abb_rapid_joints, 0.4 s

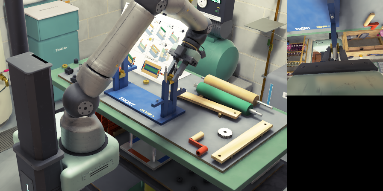R joints 23 33 25 95 -10 99 7, 426 -39 182, -69 0 -72, 0 -100 0, 26. Torso joints 527. Base. Camera -645 -963 904, 62 61 -50, 71 -70 2
MoveAbsJ [22.7,33.1,25.4,95.0,-10.5,99.0,7.1], vmax, fine, tool0;
g_MoveTo 25.7;
Set_torso [526.7];
Set_base [0.0,0.0,0.0];

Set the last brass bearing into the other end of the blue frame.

MoveAbsJ [22.4,34.4,25.1,95.8,-10.9,97.1,7.3], vmax, fine, tool0;
g_MoveTo 0.0;
Set_base [0.0,-0.1,0.0];
